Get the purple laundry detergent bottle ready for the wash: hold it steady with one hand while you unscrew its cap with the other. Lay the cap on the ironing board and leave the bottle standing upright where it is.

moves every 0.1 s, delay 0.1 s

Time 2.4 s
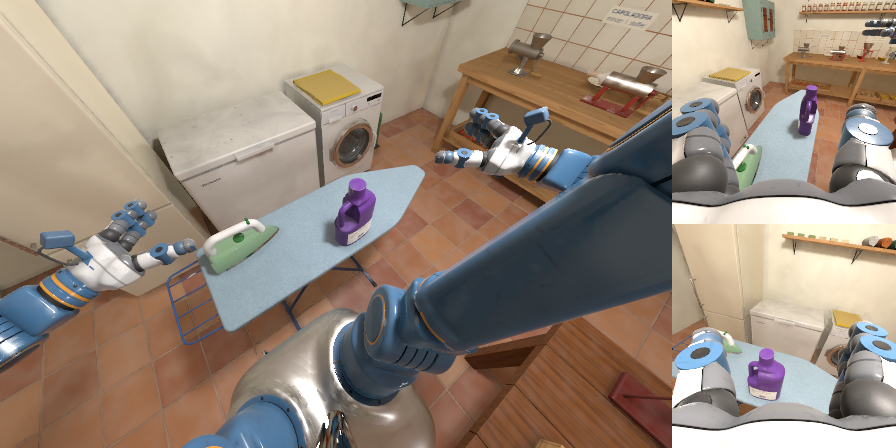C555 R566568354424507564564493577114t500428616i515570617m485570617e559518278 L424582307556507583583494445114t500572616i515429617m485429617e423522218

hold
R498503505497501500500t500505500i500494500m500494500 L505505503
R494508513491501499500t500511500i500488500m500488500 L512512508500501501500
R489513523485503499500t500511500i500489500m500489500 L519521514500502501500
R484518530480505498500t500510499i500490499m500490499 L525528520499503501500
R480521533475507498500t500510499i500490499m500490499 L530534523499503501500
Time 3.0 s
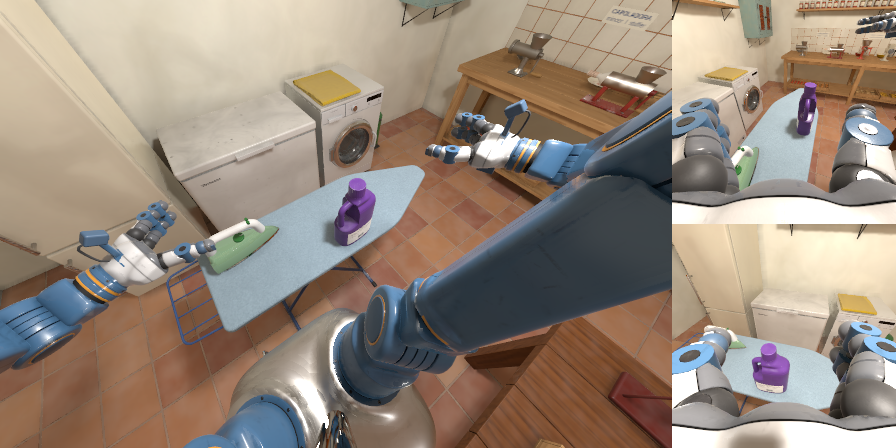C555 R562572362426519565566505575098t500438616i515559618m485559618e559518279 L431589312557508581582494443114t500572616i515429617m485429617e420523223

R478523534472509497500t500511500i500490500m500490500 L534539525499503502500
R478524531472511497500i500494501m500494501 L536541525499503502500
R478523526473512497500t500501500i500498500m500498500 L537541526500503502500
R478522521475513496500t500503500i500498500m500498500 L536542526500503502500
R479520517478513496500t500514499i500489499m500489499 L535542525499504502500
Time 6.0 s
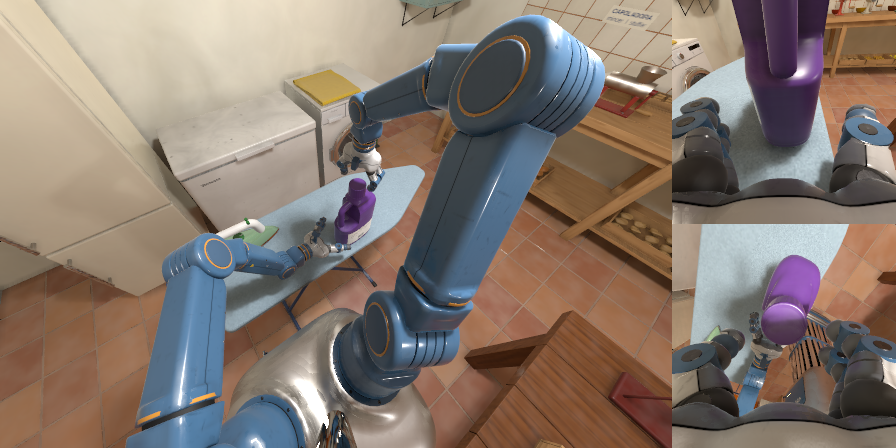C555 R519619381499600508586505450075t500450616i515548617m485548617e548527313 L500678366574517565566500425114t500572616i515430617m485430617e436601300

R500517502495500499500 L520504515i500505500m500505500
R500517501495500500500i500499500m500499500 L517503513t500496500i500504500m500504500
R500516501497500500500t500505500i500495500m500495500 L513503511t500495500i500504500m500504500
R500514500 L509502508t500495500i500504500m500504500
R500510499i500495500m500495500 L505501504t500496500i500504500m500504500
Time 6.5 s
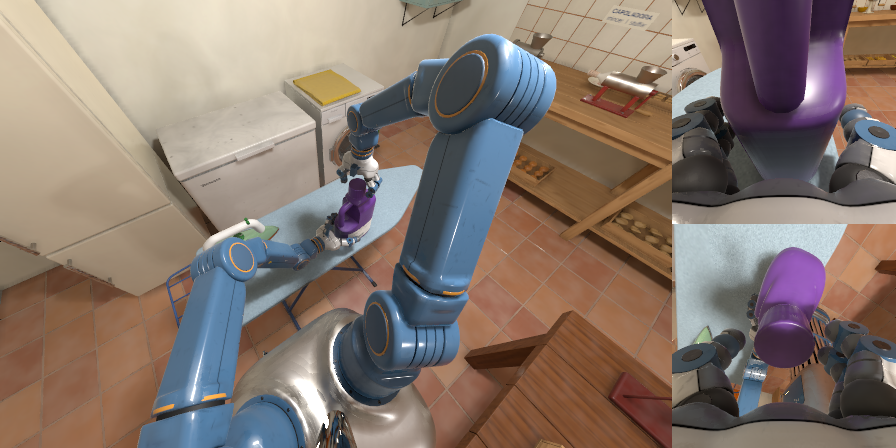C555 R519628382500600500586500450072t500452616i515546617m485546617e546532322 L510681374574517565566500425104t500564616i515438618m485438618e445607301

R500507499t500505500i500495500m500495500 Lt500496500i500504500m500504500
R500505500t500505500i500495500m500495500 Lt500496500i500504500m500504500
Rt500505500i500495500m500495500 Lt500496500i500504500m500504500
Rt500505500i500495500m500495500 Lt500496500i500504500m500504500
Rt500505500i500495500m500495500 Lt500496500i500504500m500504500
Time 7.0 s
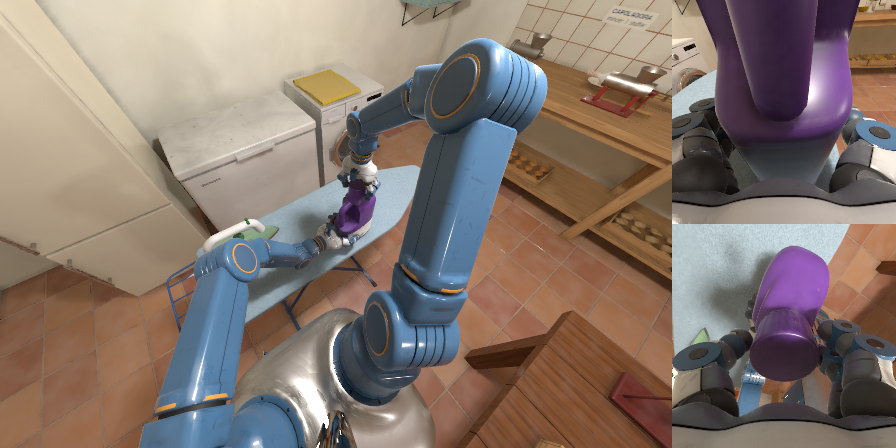C555 R519631382500600500586500450059t500459616i515540617m485540617e546533324 L510681375574517565566500425092t500558616i515443618m485443618e446608301

Rt500505500i500495500m500495500 Lt500496500i500504500m500504500
Rt500505500i500495500m500495500 Lt500496500i500504500m500504500
Rt500500499i500495500m500495500 Lt500501500i500504500m500504500
R501499499t500502500i500499500m500499500 Li500499500m500504500
Rt500514495i500491497m500490497 Li500499500m500504500
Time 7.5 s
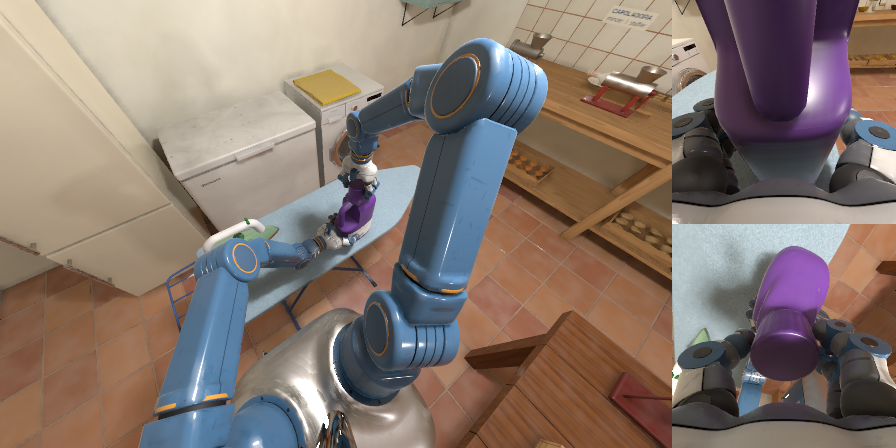C555 R519631382500600500586500450051t500461616i515535618m485535618e546533324 L510681375574517565566500425086t500556616i515447618m485448618e446608301

Rt500525490i500483494m500483494 Lt500492500i500505500m500504500
Rt500530484i500477490m500477490 Lt500479499i500516499m500514499
Rt500528486 Lt500468495i500525497m500523497
R501499499500500500500t500528486i499477490m501476490 Lt500467494i500526497m500526496
R500499500500495500500 Lt500466492i500528495m500528495
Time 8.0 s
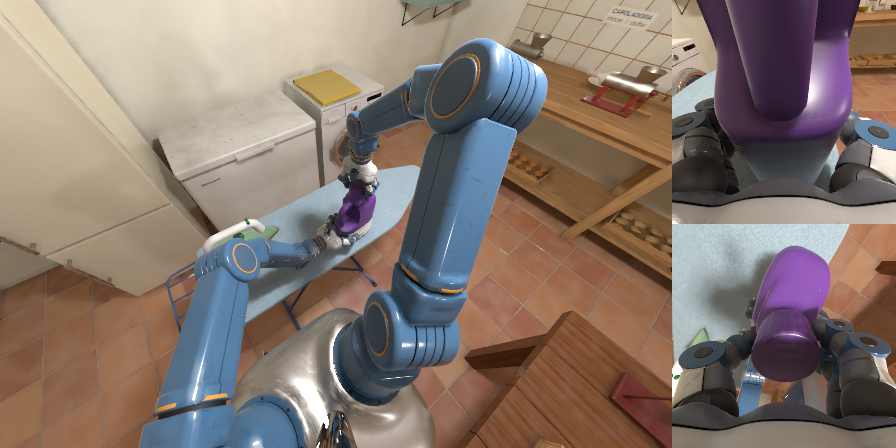C555 R519632382500600500587500450046t500465615i516534617m484534617e546533323 L511681375574517565566500425081t500553616i515449617m485450617e446608301

R500499500500487500500
R501499499500478500500
R501499498500470500500i503477490m505478490
R500499498500463500500m510478491e508502500 L500499500500501500500
R499499498500457500500i506476490m516480491
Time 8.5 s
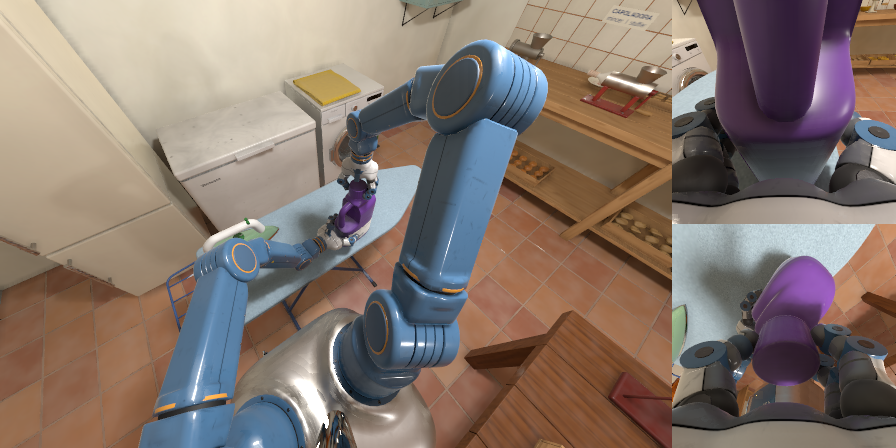C555 R519631382500600500599500483043t500467615i511533617m471531615e547534324 L511681374573517566567500426081t500554616i516450617m486451617e446608301

R500499497499451500500t500523487i501479491m524479491 Li498526496m498526495
R501499497499446500500t500523488i499480492m526478490
R502499499500445500500i497481492m526477490
R502499500500446500500i490483493m521475488
R501499499500447500500i486485493m519474487e510505501
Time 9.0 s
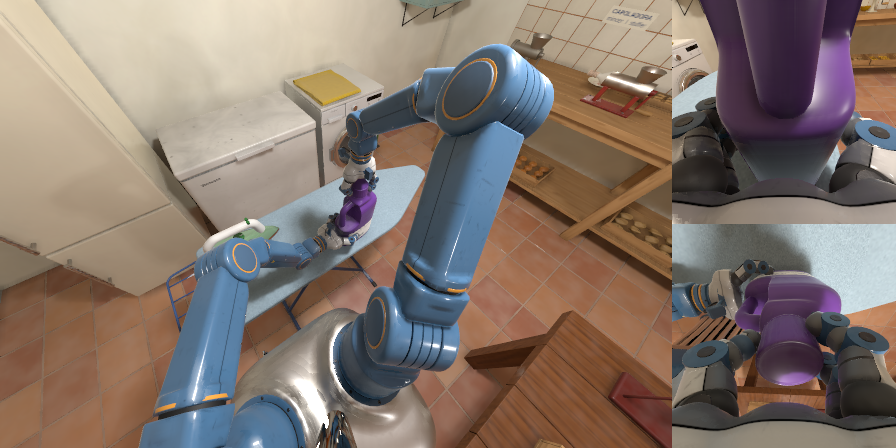C555 R519631382500600500573500568040t500468615i523527615m477535617e550535324 L511680375574517566566501425081t500554616i516450617m486451617e447608301

R501499500500447500500
R502499500500447501500t500524487i484485492m520474487
R502499500500448501500i483485492m521474487
R502499500500448500500i482485492m522474487
R502498500500448500500i481485492m522474486e510505502
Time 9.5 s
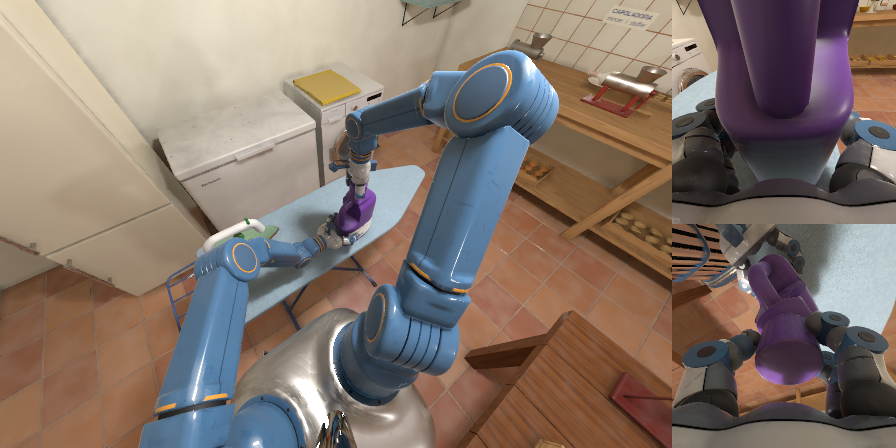C555 R519631382500600500482500598041t500468615i522527616m478535617e554537325 L511680375574517565566500425081t500554616i515450617m484451617e447608302

R501498501500449501500i480485492m523473486
R501498501500449501500i479485491m524473485
R501498500500448500500i478485491
R501498500500448500500i477485491m525473485
R500498501500448500500i476485490m526473484e510508503
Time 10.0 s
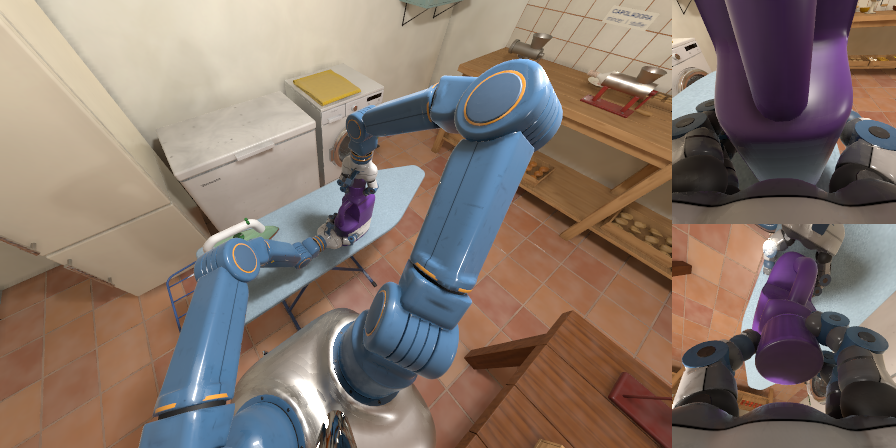C555 R519631381500600500408500539041t500468615i522527616m479535617e559540326 L510680375574517565566500425081t500553616i514449617m484451617e446608301

R500498501500448500500i475485490
R500498500500448500500i474485489
R499497500500448500500 Li502527496m502526496
R499497500500449500500i473485489e509509503
R499497500500449500500
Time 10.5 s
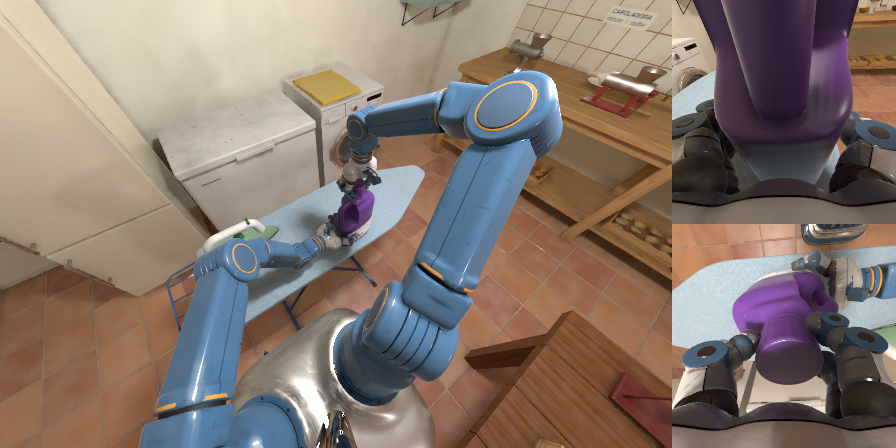C555 R519631382499600500417499444041t500468615i522528616m478535617e563543327 L510681375574517565566499425081t500553616i514449617m484451617e446608301

R499496499500448499500
R498496499500448500500e509509503
R498495499500453500500e509509502
R499496499501461500500e506507501
R498499498501475500500e504505501
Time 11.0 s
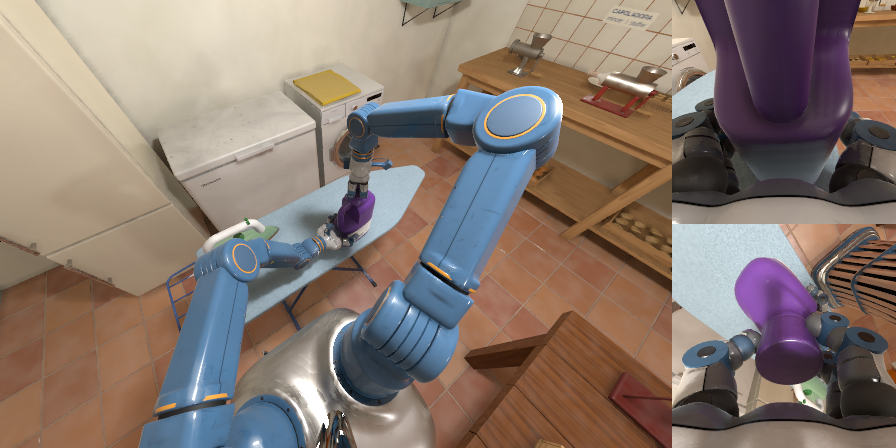C555 R519630382499600500495500400041t500468615i522528616m478535617e568548328 L510681375574517565566500425081t500553616i515449617m485450617e446608301

R498499498500489500500
hold
hold
R498492498
R498483498 Lt500474496i500521498m500521497
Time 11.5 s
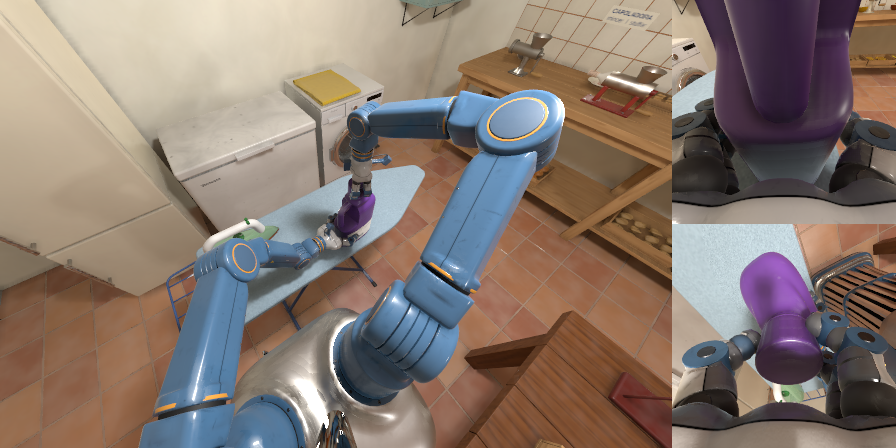C555 R519629382499600500512500401041t500468615i522528616m478535617e570550329 L510681374574517565566500425081t500553616i515449617m485450617e446608301

R498476498 Lt500491500i500507500m500507500
R501474499 Lt500501500i500500501m500499500
R511479507 Lt500501500i500499500m500499500
R524487515 Lt500502500i500499500m500499500
R535495523 Lt500502500i500498500m500498500
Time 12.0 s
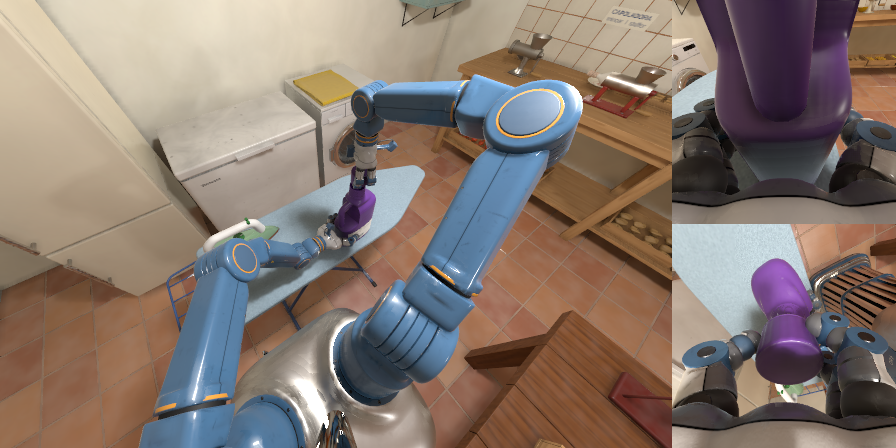C555 R523618385499600500512500401041t500468615i522528616m478535617e569545325 L511681375574517565566500425085t500555615i515447617m485448617e447608302

R542503527 Lt500505500i500495500m500494500
R543515528e512523511 Lt500511500i501488500m500487500
R541527527e512529514 Lt500512500i500487500m500486500
R536539524e510530514 Lt500508500i500491500m500490500
R529546520e508532515 L499500499
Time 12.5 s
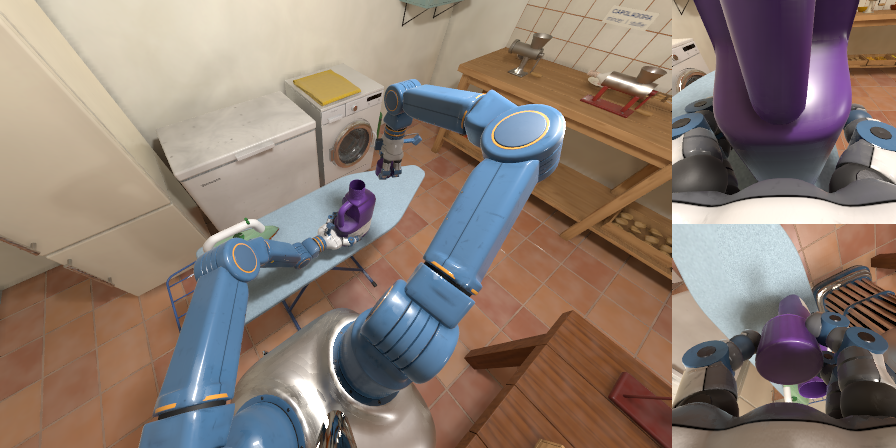C555 R545626399499600499511500401041t500468615i522528616m478535617e575555329 L511680375574517565566500425108t500566616i515436618m485436618e446608302

R523551515e507534514 L494498495
R518555512501500499500e505535513 L487497489
R513557509e503534512 L481494484
R510558507e502536511 L476493480
R507558505e500537510 L473491477
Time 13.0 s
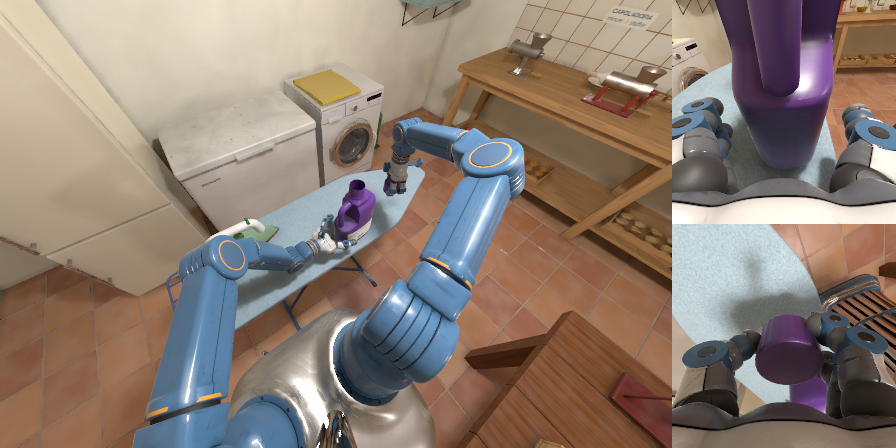C555 R556656407500600499512499401041t500468615i522528616m478535617e578574337 L504679369574517565566500425112t500568616i515433618m485433617e441605301

R504558503e497537510 L472489476
R502554501e495534509 L474487478
R501548500e495531506 L477487481
R500538500e495527505 L483488485e489483495
R499528500 L489489490e494487497
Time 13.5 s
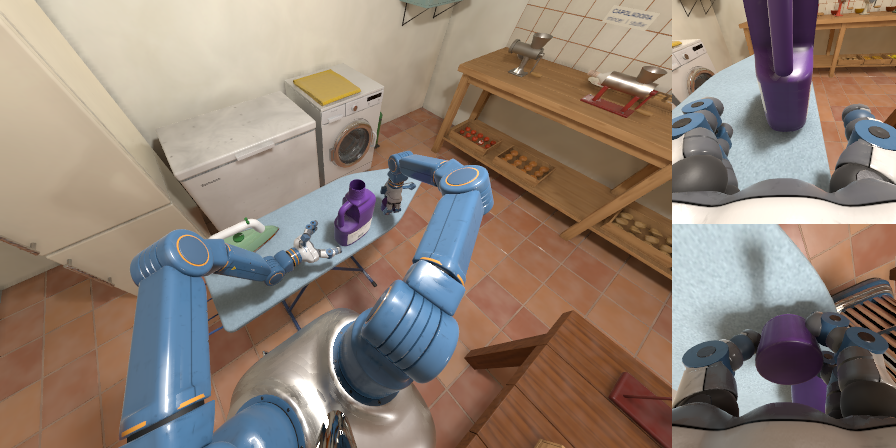C555 R558685408500600499511499401041t500468615i522528616m478535617e576594342 L490672357574518565566500425112t500568616i515433618m485433617e428594297

R500518500 L496493495
R500511500 L499498499
R500507500
R500504500
hold
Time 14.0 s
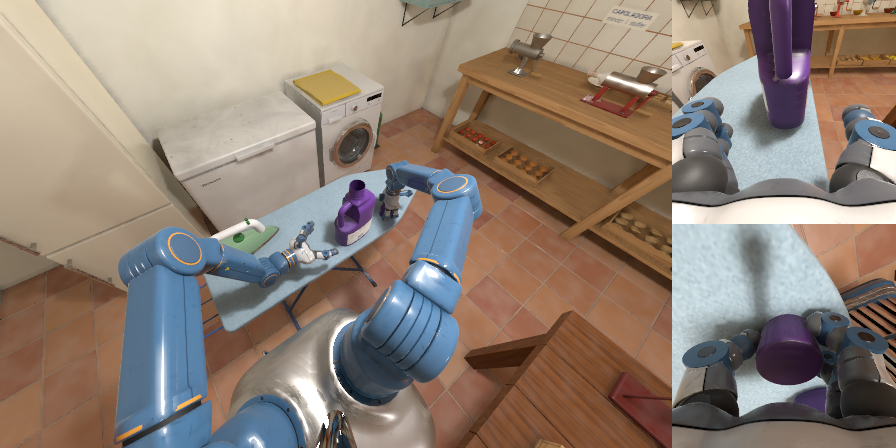C555 R558693408500600500511500401041t500468615i522528616m478535617e574601343 L488670355574517565566500425112t500568616i515433618m485433617e427591296

R500502500
hold
hold
Rt500513495i487488494m512478491
R500501500t500501500i500499500m500499500
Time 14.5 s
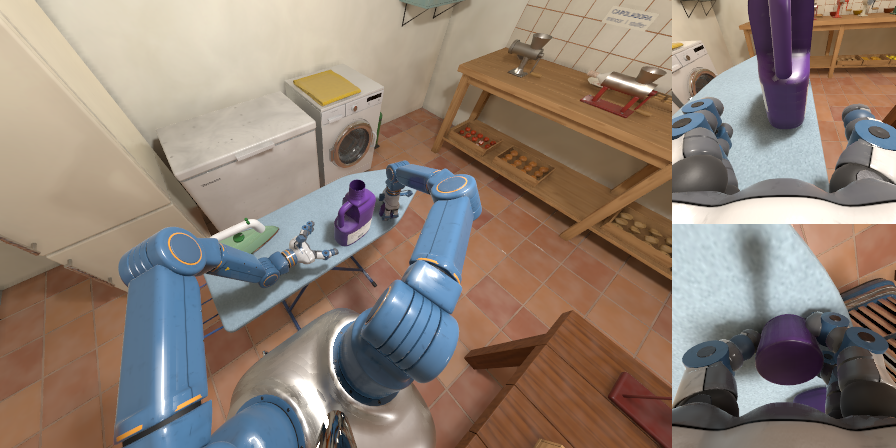C555 R558693409500600500512500401041t500468615i522528616m478535617e574602343 L488670356574517565566500424112t500568616i515433618m485433617e427591296

R500500500t500499500i500501500m500501500
Rt500499499i500502500m501502500
R499499500t500499499i499503500m502502500
R500498499t500498500i498503500m502502500
R500494499t500491501i496513501m503508501
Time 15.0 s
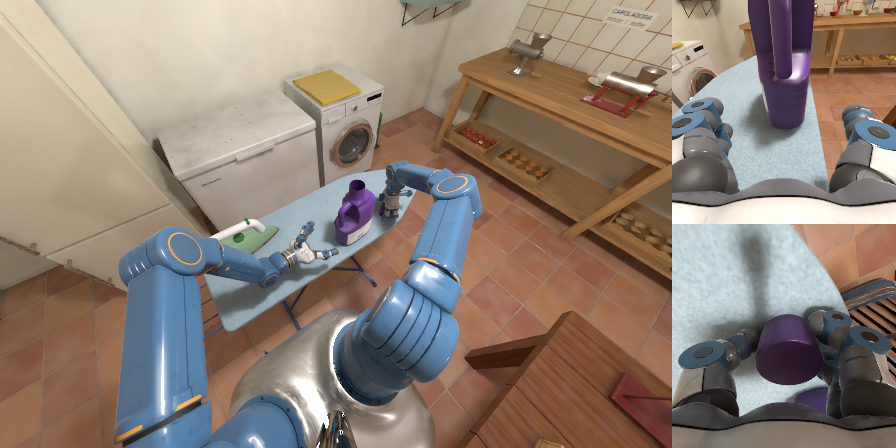C555 R558693408500600500511500401046t500465615i523530616m477538617e574601343 L488670355574517565566500424112t500568616i515433618m485433617e427591296

R500488500t500483501i495521501m503515500
R500480499t500486500i494516501m506512500
R500474498502500499500t500492500m505505500
R500467497508500498500t500498500i497503500m504500500e514467489
R500463495512500498500e518461483
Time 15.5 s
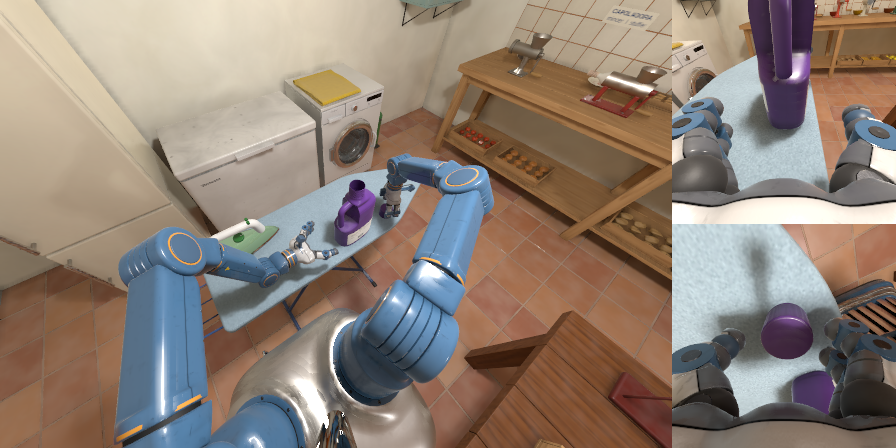C555 R558683408501600503512503401075t500451616i516547617m483549617e576594341 L488670355574517565566500424112t500568616i515433618m485433617e427591296

R499461492513500498500
R498462491514500497500
R498470491514500497500
R498479492512500498500
R499489495507500499500
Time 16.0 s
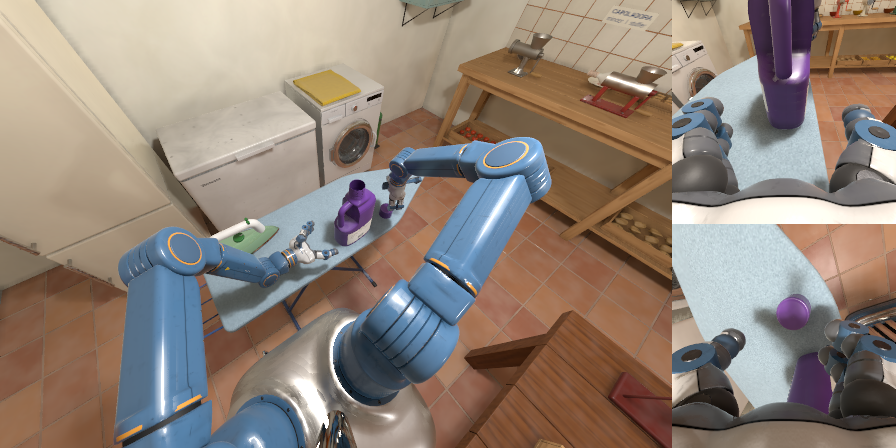C555 R557664404506595530512529405074t500451616i516547617m484548617e583570332 L488670356574517565566500424112t500568616i515433618m485433617e427591296

R500496499
hold
hold
hold
hold
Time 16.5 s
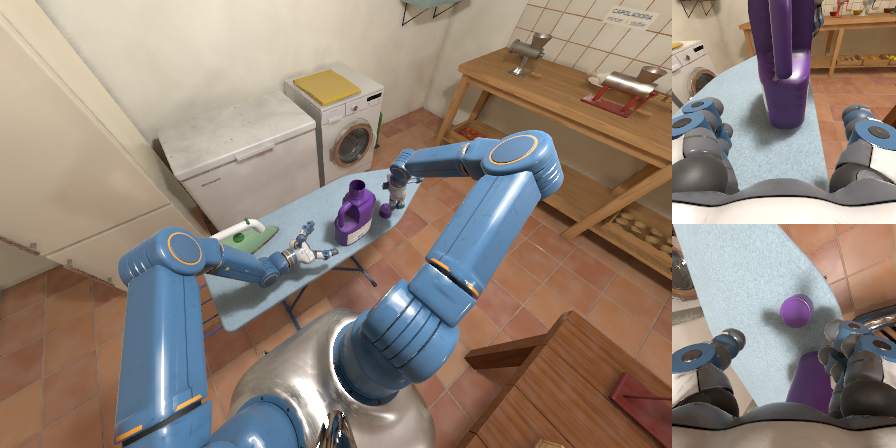C555 R557662403507594533512532406074t500451616i516547617m484548617e582566329 L488670355574517565566500424112t500568616i515433618m485433617e427591296

hold
hold
hold
hold
hold
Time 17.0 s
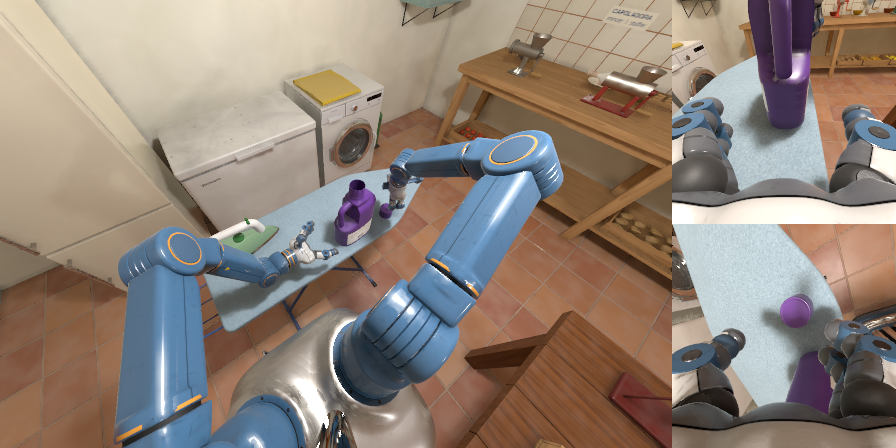C555 R557662403507594533513532406074t500451616i516547617m484548617e582566330 L488670355574517565566500424112t500568616i515433618m485433617e427591296

hold
hold
hold
hold
hold
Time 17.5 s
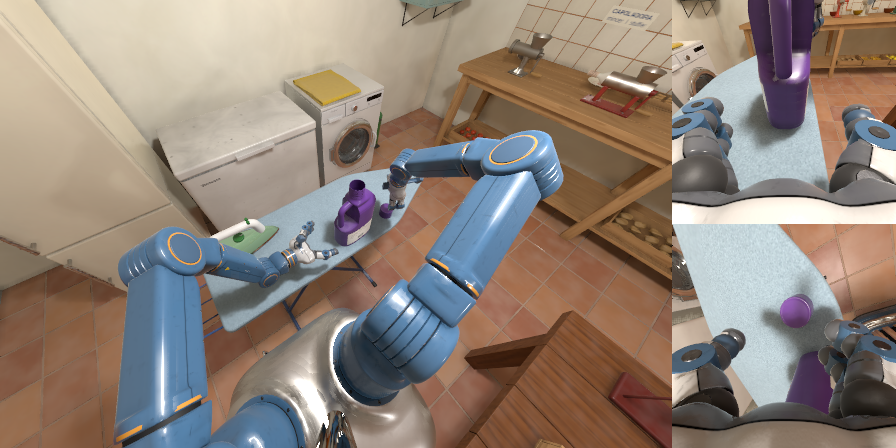C555 R557662403507594533513532406074t500451616i516547617m484548617e582566330 L488670355574517565566500424112t500568616i515433618m485433617e427591296

done
